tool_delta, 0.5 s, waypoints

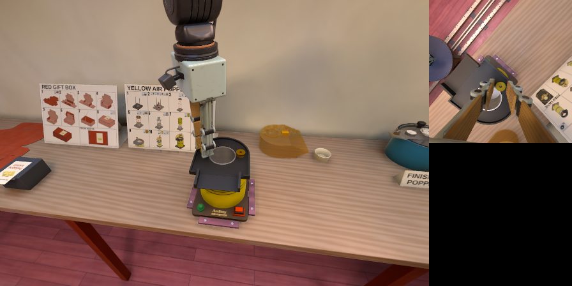R -41 344 427, 0 100 0, -43 0 90, 33. Base. Camera 545, -2 62 78, 100 3 0

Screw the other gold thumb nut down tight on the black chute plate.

R500500500500500407501
